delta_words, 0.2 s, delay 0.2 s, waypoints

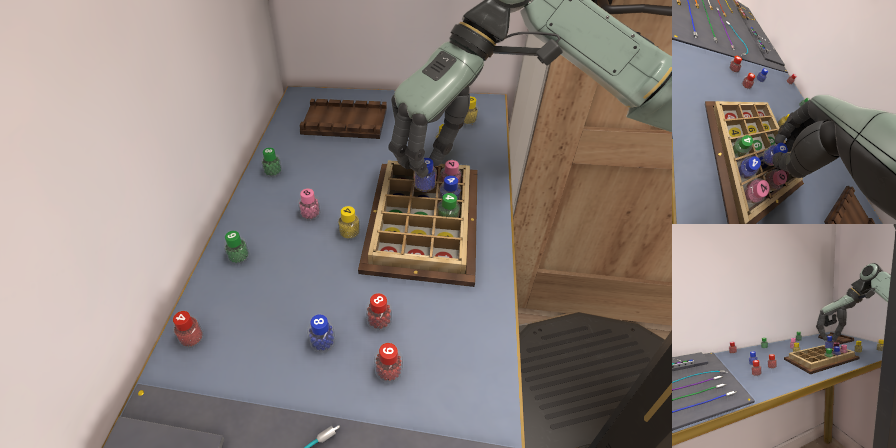R 101 486 610, -6 100 -3, -86 -7 -50, 13, tips 19 41 148, 31 74 150, 8 72 149, -13 51 67. Base. Camera 574, -6 71 70, 100 8 0

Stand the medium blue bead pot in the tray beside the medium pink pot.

R down 10 away 1 close 13t501510498i499495498m500495498r500499501 B499500500
